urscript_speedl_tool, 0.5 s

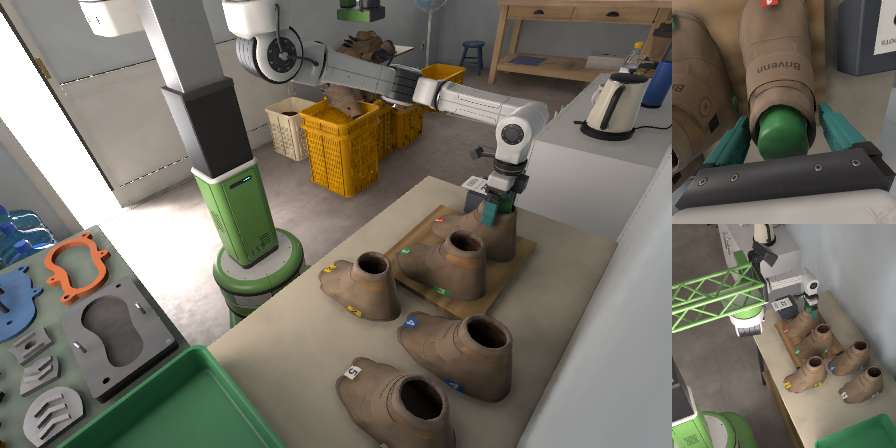R 360 563 693, -1 100 0, 69 0 72, 90. Base. Camera 701, -6 63 77, 100 9 0

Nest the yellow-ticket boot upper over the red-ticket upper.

speedl(in_tool([0.000, 0.000, -0.058, 0.00, 0.00, 0.00]), a=5)
rq_move(11)
set_base([0.000, 0.000, 0.000])
